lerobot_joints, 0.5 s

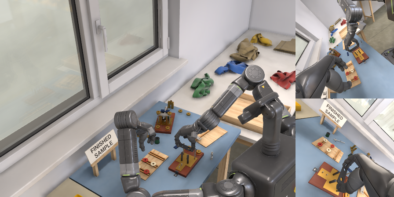R joints 130 15 -108 117 75 -68 95, 427 36 119, 1 0 -100, 98 22 2, 55, tips 15 9 125, 23 80 125, 7 79 125, -10 42 56, -22 42 51. L joints 86 49 -32 93 105 -108 -25, 451 256 248, 0 -1 -100, -25 97 0, 39, tips 15 -20 125, 24 -74 125, 7 -74 126, -10 -40 66, -22 -39 59. Torso joints 217. Base. Camera -361 931 1167, 64 -54 -54, -67 -75 -4
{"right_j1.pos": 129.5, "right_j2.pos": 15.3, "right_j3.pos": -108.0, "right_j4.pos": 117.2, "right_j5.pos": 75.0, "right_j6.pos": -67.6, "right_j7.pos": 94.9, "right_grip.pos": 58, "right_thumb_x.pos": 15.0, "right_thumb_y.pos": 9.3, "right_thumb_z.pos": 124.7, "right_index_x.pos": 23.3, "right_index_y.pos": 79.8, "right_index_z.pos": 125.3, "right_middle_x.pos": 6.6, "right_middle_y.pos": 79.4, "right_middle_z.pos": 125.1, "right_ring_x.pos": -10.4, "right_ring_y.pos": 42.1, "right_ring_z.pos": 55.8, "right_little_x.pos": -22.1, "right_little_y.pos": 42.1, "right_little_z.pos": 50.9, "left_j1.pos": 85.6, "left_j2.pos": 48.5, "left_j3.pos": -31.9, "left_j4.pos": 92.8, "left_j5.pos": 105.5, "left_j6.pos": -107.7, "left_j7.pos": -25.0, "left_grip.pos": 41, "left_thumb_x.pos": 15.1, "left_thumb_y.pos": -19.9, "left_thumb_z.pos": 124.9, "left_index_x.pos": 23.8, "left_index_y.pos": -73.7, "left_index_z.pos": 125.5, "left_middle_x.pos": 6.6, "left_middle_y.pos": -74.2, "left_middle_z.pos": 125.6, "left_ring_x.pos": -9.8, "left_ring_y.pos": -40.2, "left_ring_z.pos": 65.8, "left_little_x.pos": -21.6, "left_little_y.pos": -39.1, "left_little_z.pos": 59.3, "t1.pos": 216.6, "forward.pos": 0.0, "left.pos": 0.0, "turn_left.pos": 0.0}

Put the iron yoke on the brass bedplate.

{"right_j1.pos": 126.0, "right_j2.pos": 14.1, "right_j3.pos": -110.1, "right_j4.pos": 118.3, "right_j5.pos": 69.6, "right_j6.pos": -67.0, "right_j7.pos": 98.8, "right_grip.pos": 43, "right_thumb_x.pos": 15.9, "right_thumb_y.pos": 23.8, "right_thumb_z.pos": 123.6, "right_index_x.pos": 22.7, "right_index_y.pos": 73.3, "right_index_z.pos": 124.7, "right_middle_x.pos": 6.5, "right_middle_y.pos": 71.8, "right_middle_z.pos": 123.3, "right_ring_x.pos": -10.6, "right_ring_y.pos": 42.3, "right_ring_z.pos": 55.7, "right_little_x.pos": -21.7, "right_little_y.pos": 42.1, "right_little_z.pos": 50.7, "left_j1.pos": 85.6, "left_j2.pos": 48.6, "left_j3.pos": -31.9, "left_j4.pos": 92.8, "left_j5.pos": 105.5, "left_j6.pos": -107.6, "left_j7.pos": -24.9, "left_grip.pos": 41, "left_thumb_x.pos": 14.9, "left_thumb_y.pos": -19.9, "left_thumb_z.pos": 125.0, "left_index_x.pos": 23.8, "left_index_y.pos": -73.8, "left_index_z.pos": 125.5, "left_middle_x.pos": 6.6, "left_middle_y.pos": -74.3, "left_middle_z.pos": 125.6, "left_ring_x.pos": -9.8, "left_ring_y.pos": -40.1, "left_ring_z.pos": 65.2, "left_little_x.pos": -21.5, "left_little_y.pos": -39.3, "left_little_z.pos": 59.5, "t1.pos": 216.6, "forward.pos": 0.0, "left.pos": 0.0, "turn_left.pos": 0.0}
